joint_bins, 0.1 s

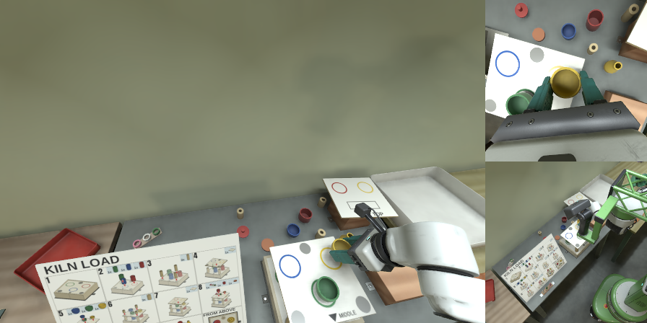R joints 102 84 -135 142 31 -49 -138, 634 -162 959, 41 12 -90, 30 -96 1, 51. Torso joints 547. Base. Camera 522 168 1476, 71 -23 -67, -31 -95 0

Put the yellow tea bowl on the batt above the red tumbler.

126 128 128 128 130 129 126 123 129 128 128 128
